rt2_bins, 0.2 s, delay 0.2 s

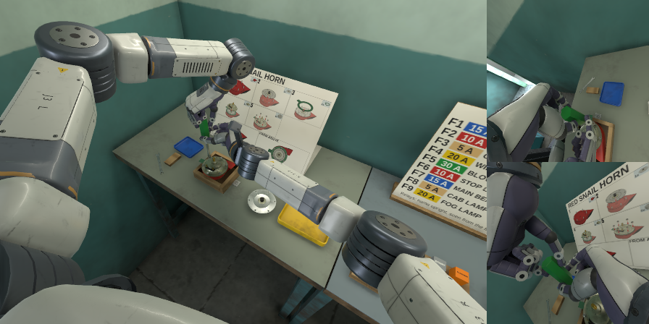R 580 363 165, -5 95 -31, 100 6 0, 15, tips 15 25 125, 16 67 126, 6 43 74, -10 40 66, -21 40 59. L 576 369 207, -1 0 -100, 55 -84 -1, 14, tips 16 -26 124, 16 -66 126, 6 -45 62, -10 -43 56, -22 -41 51. Base. Head 24 48. Camera 122 32 646, 61 27 -74, 41 -91 0

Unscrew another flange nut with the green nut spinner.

0 128 128 128 128 128 128 255 128 131 127 128 126 126 128 128 127 128 128 127 128 128 128 128 128 128 128 128 128 189 128 128 128 128 127 128 128 128 131 128 130 131 128 129 130 128 128 128 128 128
